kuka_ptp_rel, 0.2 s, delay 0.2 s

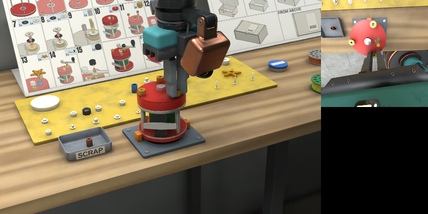R joints -32 -2 108 0 74 -141, 545 299 120, 0 0 -100, -13 -99 0, 14. Base. Camera -62 898 515, 66 -60 -45, -69 -73 -3

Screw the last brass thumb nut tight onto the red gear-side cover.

PTP_REL {A1 -0.01, A2 -0.01, A3 0.01, A4 0.07, A5 0.00, A6 23.61}
GRIP(8.6)
